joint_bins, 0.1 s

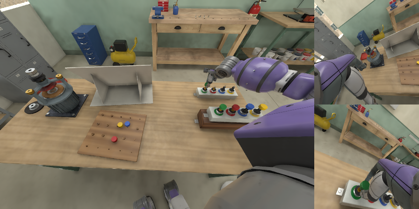R joints 44 76 -35 90 42 -55 65, 481 -537 104, 1 0 -100, 75 -66 1, 13, tips 15 28 124, 16 67 125, 6 44 63, -10 42 56. L joints 81 116 -30 127 106 -69 23, 339 382 429, 0 0 -100, -100 0 0, 96, tips 15 12 123, 21 -106 124, 4 -106 125, -12 -107 122. Torso joints 449. Base. Head -24 53. Camera 146 -30 565, 55 -25 -80, -41 -91 0

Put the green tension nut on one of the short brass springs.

116 122 146 128 125 124 122 0 128 128 128 128 128 128 128 128 128 128 128 128 128 128 128 128 128 128 128 255 128 128 128 128 128 128 128 128 128 128 128 128 128 128 128 128 128 128
